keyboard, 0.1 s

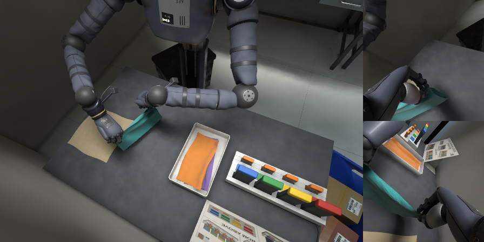R -317 753 333, -11 99 -13, 74 0 -67, 0, tips 13 32 125, 23 46 124, 4 47 125, -11 43 56, -22 42 51. L -186 752 488, 0 100 0, 74 0 -67, 0, tips 14 -43 123, 23 -56 125, 6 -56 124, -10 -43 56, -22 -42 51. Base. Camera 891, -5 88 48, 100 6 0

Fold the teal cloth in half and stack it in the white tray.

R> s1
